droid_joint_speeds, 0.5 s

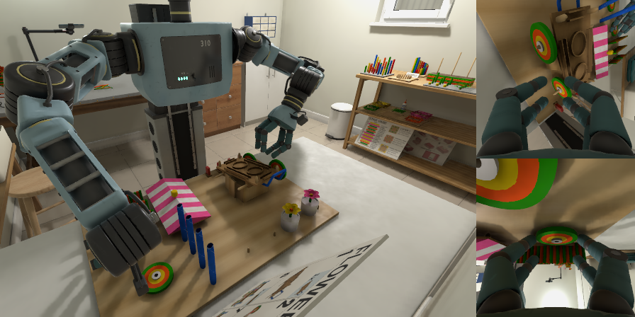R joints 85 39 -115 55 -65 110 -76, 417 -347 36, -72 1 -69, -2 -100 0, 59, tips 18 -36 131, 19 39 132, -19 36 131, -19 -36 131. L joints 43 58 -53 126 -92 67 -51, 377 78 94, 0 -60 -80, -30 -76 58, 24, tips 19 20 131, 19 -20 131, -19 -20 131, -19 19 131. Torso joints 655. Base. Camera 829 -360 429, -69 51 -51, 59 80 0

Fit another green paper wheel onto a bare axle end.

[0.00, 0.00, 0.00, 0.00, 0.00, 0.00, 0.00, 0.63, 0.000, 0.000, 0.000, 0.000, -0.001, -0.002, 0.000, -0.007, -0.002, 0.000, 0.007, -0.002, 0.00, 0.00, 0.00, 0.00, 0.00, 0.00, 0.00, 0.78, 0.000, 0.000, 0.000, 0.000, 0.000, 0.000, 0.000, 0.000, 0.000, 0.000, 0.000, 0.000, 0.000, 0.000, 0.000, 0.000]
